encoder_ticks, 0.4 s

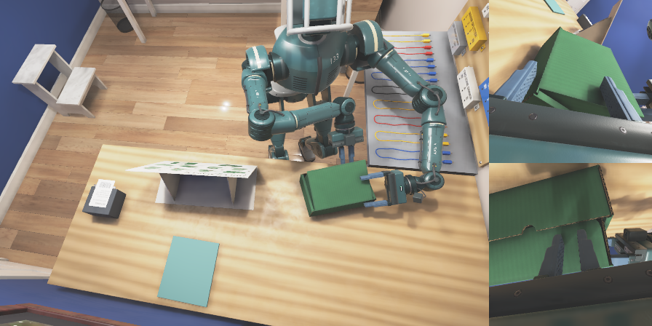R joints 105 10 -99 112 -122 90 -75, 462 28 110, 71 -1 -71, 1 100 0, 20. L joints 83 28 -96 51 -4 72 -66, 586 53 104, -11 -98 -14, -83 1 55, 90. Torso joints 296. Base. Camera 799 -327 1035, -42 -2 -91, 19 97 -11
3247,2162,926,3327,663,3071,1198,20,2989,2364,955,2628,2000,2862,1303,90,296,0,0,2048

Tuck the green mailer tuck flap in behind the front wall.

3288,2221,1021,3328,842,3105,1110,20,2993,2366,945,2634,2002,2859,1283,90,296,0,0,2048
